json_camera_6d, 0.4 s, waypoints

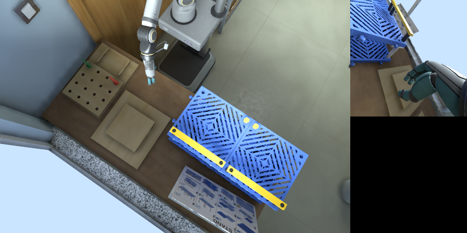R -105 -183 1060, 0 24 97, -4 97 -24, 24, tips 12 21 105, 18 58 105, 3 58 105. Base. Camera 1264, -1 -22 -98
{"arm": {"position": [-0.105, -0.183, 1.060], "rotation": [0.999, 0.040, -0.010, -0.041, 0.969, -0.242], "gripper": 0.024, "thumb": [0.012, 0.021, 0.105], "index": [0.018, 0.058, 0.105], "middle": [0.003, 0.058, 0.105]}, "base": [0.000, 0.000, 0.000]}

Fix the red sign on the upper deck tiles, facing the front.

{"arm": {"position": [-0.249, -0.210, 1.135], "rotation": [0.931, 0.354, -0.084, -0.364, 0.906, -0.215], "gripper": 0.024, "thumb": [0.013, 0.021, 0.104], "index": [0.018, 0.057, 0.105], "middle": [0.003, 0.058, 0.105]}, "base": [0.000, 0.000, 0.000]}
